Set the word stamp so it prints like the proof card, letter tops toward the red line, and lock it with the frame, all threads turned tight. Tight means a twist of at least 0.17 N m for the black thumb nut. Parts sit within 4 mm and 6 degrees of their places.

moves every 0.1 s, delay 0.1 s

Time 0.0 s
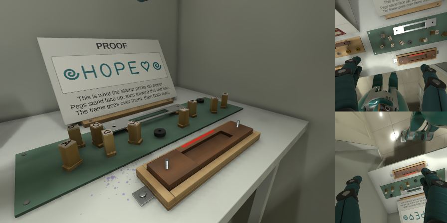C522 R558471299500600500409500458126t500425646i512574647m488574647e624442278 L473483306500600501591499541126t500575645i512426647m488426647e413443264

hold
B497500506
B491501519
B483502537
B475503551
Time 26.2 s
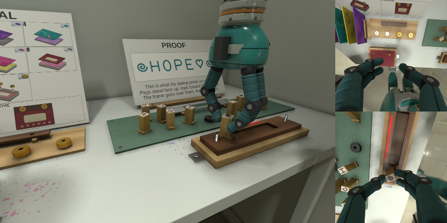C522 R526533316500600499561499421018t500482646i512515647m488519647e591436312 L435484288500600501591500542034t500526645i512475646m488475646e384445236

Rt500502499i500499499m500499499
Rt500504498i500496498m500498499
hold
R504497502i500495499m500498500
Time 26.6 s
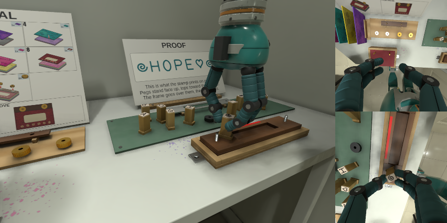C522 R526533316500600499561499421014t500484646i512516647m488515646e591436312 L435484288500600501591500542034t500526645i512475646m488475646e384445236

R509491504t500504499
R511489505500490501500
R509494504501473502500
R506499503501459502500
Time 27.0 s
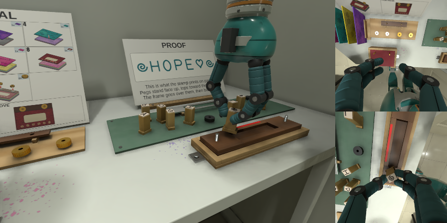C522 R529530317500600499565500424013t500485645i512516647m488513646e595436310 L435484288500600501591500542034t500526645i512475646m488475646e384445236

R503501502500453502500e508501496
R502500501500451502500i500494498
R502499501500450503500
R503500501498450502500
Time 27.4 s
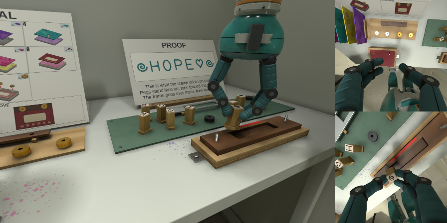C522 R531529318496600499598504481012t500485645i512516647m488513646e599438308 L435484288500600501591500542034t500526645i512475646m488475646e384445236

R503500502498450502500e500501500
R502501502498450502500
R501500502498450502500
R502501501497450501500
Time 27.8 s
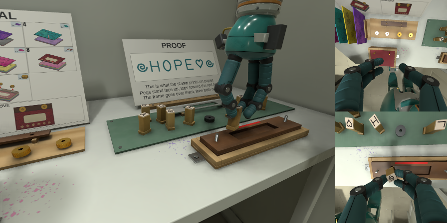C522 R532529319495600493585508553012t500485645i512516647m488513646e601439307 L435484288500600501591500542034t500526645i512475646m488475646e384445236

R502500501497451500500e491500506
R501500501497454500500
R501500501498459500500
R503502501498470499500
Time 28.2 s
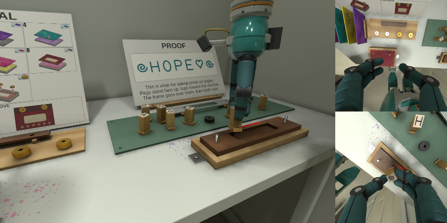C522 R533530319501599487528512595012t500485645i512516647m488513646e598440310 L435484288500600501591500542034t500526645i512475646m488475646e384445236

R504503503499483500500
R505503502500492500500
R503502501
hold
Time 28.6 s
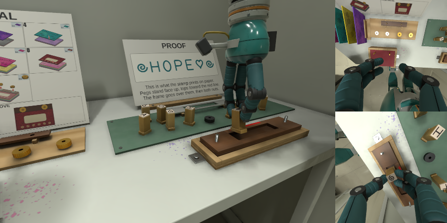C522 R535531320506599487498513599012t500485645i512516647m488513646e597441311 L435485288500600501591500542034t500526645i512475646m488475646e384445236

hold
hold
R499502500499500501500
R499504500498500502500
R500506500
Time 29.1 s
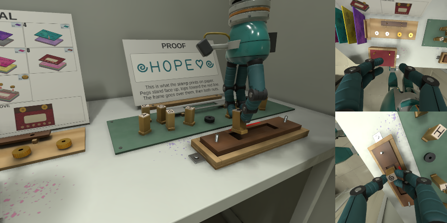C522 R535531320505599487497513599012t500485645i512516647m488513646e597441311 L435484288500600501591500542034t500526645i512475646m488475646e384445236

R500505500e497499501
R499503500
R499501500501500501500
R500501500504501502500
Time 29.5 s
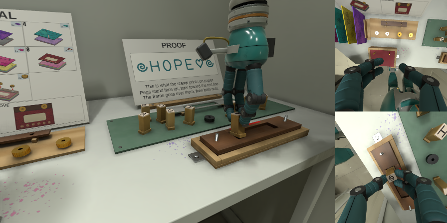C522 R534533320504599485497515599012t500485645i512516647m488513646e596441311 L434484288500600501591500542034t500526645i512475646m488475646e384445236

R500502498507501503500
R501502496509500504500
R501502495510500504500
R501502496508500504500
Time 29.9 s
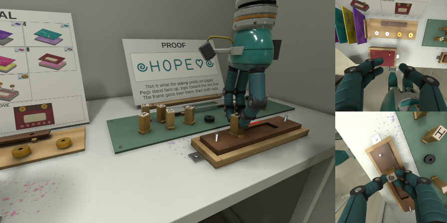C522 R534534319500600494497506600012t500485645i512515647m488513646e600441309 L435484288500600501591500542034t500526645i512475646m488475646e384445236

R501502497505500503500t500503499i500493497
R501502498
R500501500501500500500
hold
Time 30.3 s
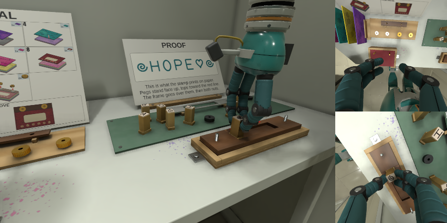C522 R535534318495600503497497600012t500485645i512515646m488513646e603442307 L435484288500600501591500542034t500526645i512475646m488475646e384445236

hold
Rt500502500i500495499
R500499500t500501500i500498500
Rt500499500i500501500m500501500
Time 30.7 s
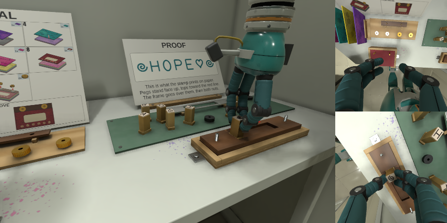C522 R535534318496600503497497600013t500485646i512515647m488513646e603442307 L435484288500600501591500542034t500526645i512475646m488475646e384445236

R500497500t500498500i500502500m500503500
R497488501t500497499i500503499m500504500
R493478503500503500500t500496499i500504499m500505500
R488479506500521500500t500495500i500504500m500505501e492488502
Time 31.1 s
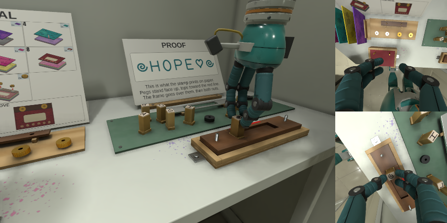C522 R534531319496600503498497600018t500482645i512517646m488516646e603441306 L435484288500600501591500542034t500526645i512475646m488475646e384445236

R484485508499540500500
R481490509499550500500m500503500
R481493509499553500500
R481496509499554500500m500501500e474491511
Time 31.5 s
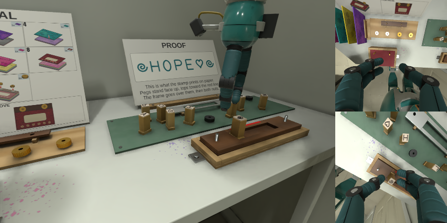C522 R527525322498600504554498584026t500478646i512521647m488520647e597438309 L435484288500600501591500542034t500526645i512475646m488475646e384445236

R480498510499554500500
R479499510500554501500
R480500510500554501500e476495508
R480500510500554501500e475494507
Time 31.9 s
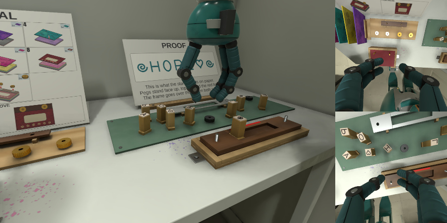C522 R518524326501600502598498518026t500478646i512521647m488521647e586435314 L435484288500600501591500542034t500526645i512475646m488475646e384445236

R480500510500554501500e476495506
R480501510500554501500e479496505
R480502510500554502500e479499505
R480503510500554502500e478498504
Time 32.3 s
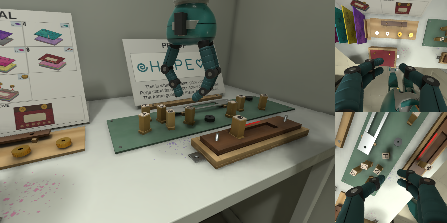C522 R509524330502600500581499441026t500478646i512521647m488521647e575433317 L435484288500600501591500542034t500526645i512475646m488475646e384445236

R482504509500553501500e477497503
R484506508501548501500
R487509506501542501500
R492510504501530501500
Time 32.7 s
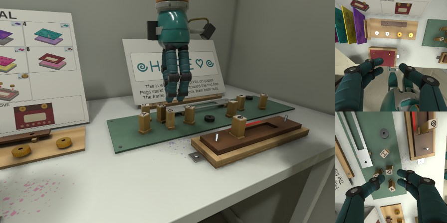C522 R502526334500600500519500402026t500478646i512521647m488521647e566432318 L435484288500600501591500542034t500526645i512475646m488475646e384445236

R496510502501517500500
R498506501500507500500
hold
hold
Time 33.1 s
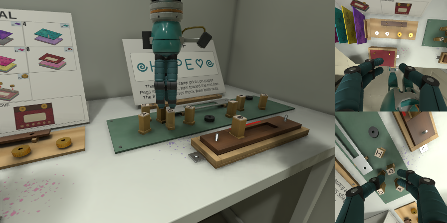C522 R500530335500600500496500400026t500478646i512521647m488521647e562433319 L435484288500600501591500542034t500526645i512475646m488475646e384445236

hold
R501505500500501501500
R502509500
R502513500499501500500
R500513501
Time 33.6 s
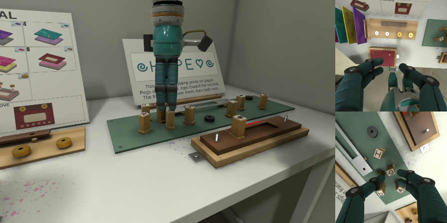C522 R500532335499600500495500400026t500478646i512521647m488521647e562434319 L435484288500600501591500542034t500526645i512475646m488475646e384445236

R500511501
R500508500
R500505499
hold
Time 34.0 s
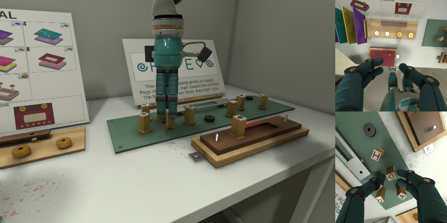C522 R500536335500600499494499400026t500478646i512521647m488521647e561437320 L435484288500600501591500542034t500526645i512475646m488475646e384445236

hold
hold
Rt500505500i500495500m500495500
hold
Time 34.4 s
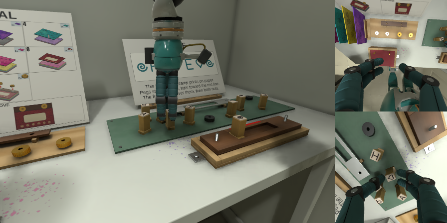C522 R500537335500600499494499400026t500478646i512521647m488521647e561437321 L435484288500600501591500542034t500526645i512475646m488475646e384445236

Rt500506500i500495500m500495500
Rt500505500i500495500m500495500
Rt500503499i500497499m500497499
Rt500504498i500496499m500497499
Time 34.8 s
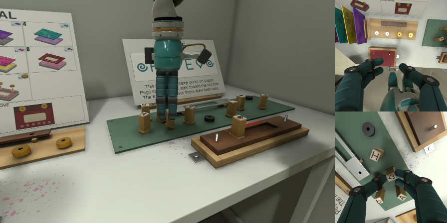C522 R500537335500600499494499400015t500484646i512516647m488516647e561437321 L435484288500600501591500542034t500526645i512475646m488475646e384445236

R500494500
R500483500t500505498i500495498m500497499
R502472500501493500500t500504499e509485493
R506466499501481501500e515483491
